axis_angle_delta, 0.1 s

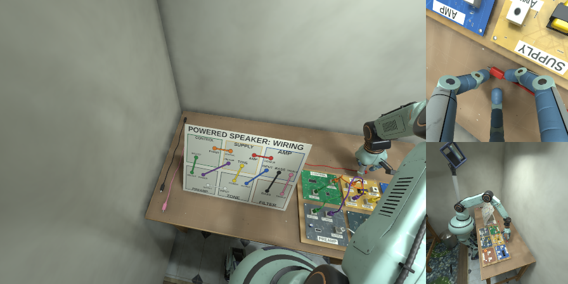R 482 -354 39, -5 -40 -91, 10 91 -41, 27, tips 0 -21 147, 19 11 146, -19 11 146. Base. Camera 37 224 754, 53 11 -84, 20 -98 0

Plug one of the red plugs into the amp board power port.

position: 0.0 -0.8 -1.4; rotation: 0.14 -0.69 0.71 0.7; thumb: 0.0 0.0 0.0; index: 0.0 0.1 0.0; middle: 0.0 0.0 0.0
base: 0.0 0.0 0.0
